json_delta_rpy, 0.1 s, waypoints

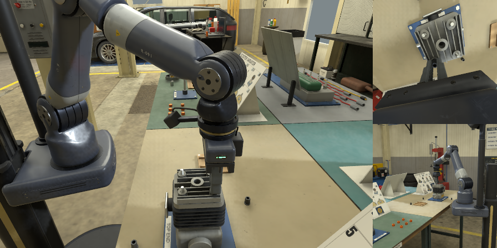R 392 -392 187, 0 0 -100, 29 96 0, 13. Base. Camera 243 -713 505, 25 86 -46, 96 -29 -3

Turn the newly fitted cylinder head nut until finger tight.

{"arm": {"position": {"x": -1.1, "y": 0.5, "z": 1.1}, "rotation": {"roll": 0.0, "pitch": 0.0, "yaw": -41.0}, "grip": 0.08}, "base": {"forward": 0.6, "left": -0.4, "turn_left": 0.0}}
